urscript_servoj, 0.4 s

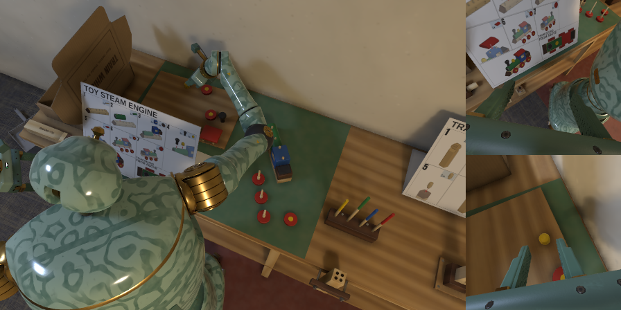R joints 47 49 -19 82 -132 84 -53, 631 -387 80, 52 36 -77, 57 -82 0, 40. L joints 78 70 -57 134 -86 76 -56, 370 143 218, -5 -71 -70, -100 7 0, 84. Torso joints 242. Base. Camera -233 -185 1131, 42 -18 -89, -41 -91 -1
servoj([0.8237, 0.8560, -0.3317, 1.4345, -2.3116, 1.4616, -0.9287]) # right
rq_move(163) # right
servoj([1.3593, 1.2136, -0.9967, 2.3380, -1.4987, 1.3253, -0.9832]) # left
rq_move(60) # left
set_torso([0.242])
set_base([0.000, 0.000, 0.0000])

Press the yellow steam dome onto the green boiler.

servoj([0.8354, 0.8132, -0.3532, 1.3806, -2.3251, 1.4254, -0.9413]) # right
set_base([0.000, 0.000, -0.0001])
